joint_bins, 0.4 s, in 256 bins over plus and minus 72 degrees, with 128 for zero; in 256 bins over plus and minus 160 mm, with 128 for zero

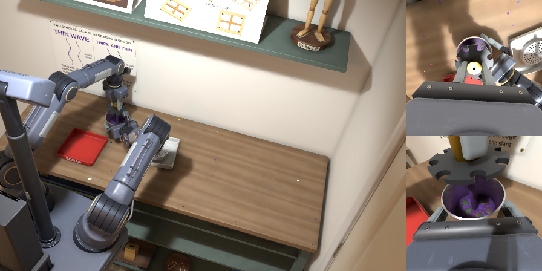R joints -6 72 11 84 135 25 -5, 627 123 44, 57 72 -41, 78 -62 0, 107. L joints -25 60 -33 53 8 74 171, 628 125 153, 0 0 -100, -22 -98 0, 31. Torso joints 513. Base. Camera -615 -737 1520, 66 23 -72, 41 -91 8

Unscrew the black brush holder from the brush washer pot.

128 128 128 128 128 128 128 226 128 128 128 128 128 128 128 97 128 128 128 128
